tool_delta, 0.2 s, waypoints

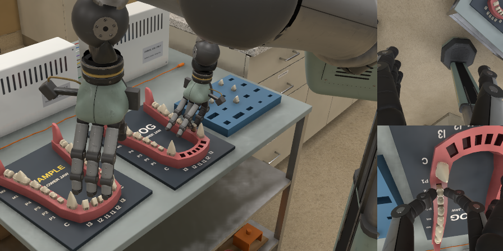R 58 809 1280, -9 99 -5, -65 -10 -75, 9, tips 0 -14 145, 23 95 135, 0 12 147, -23 94 136. L -107 479 642, 0 100 0, 18 0 98, 126, tips 0 76 145, 23 -74 147, 0 -74 147, -23 -74 147. Base. Camera 882, 3 54 84, 100 -5 0

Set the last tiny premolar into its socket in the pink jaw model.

R500499507501500500491t500502499i500500500m500498498r500504496 L500500500 B500500500
